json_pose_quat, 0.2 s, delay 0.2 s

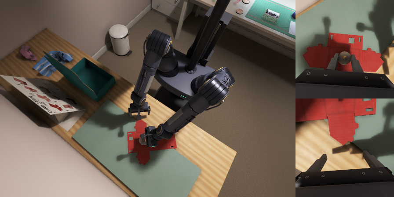R 450 -124 42, 8 7 -99, 64 -77 0, 110. L 584 -12 58, 34 -40 -85, -77 -64 0, 36. Base. Camera 702 74 1025, -35 -20 -91, -55 84 3
{"right": {"position": [0.450, -0.124, 0.042], "rotation": [0.019, -0.940, -0.337, -0.051], "gripper": 0.110}, "left": {"position": [0.584, -0.012, 0.058], "rotation": [0.115, 0.870, -0.410, 0.249], "gripper": 0.036}, "base": [0.000, 0.000, 0.000]}

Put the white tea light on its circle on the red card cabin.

{"left": {"position": [0.584, -0.011, 0.049], "gripper": 0.027}}
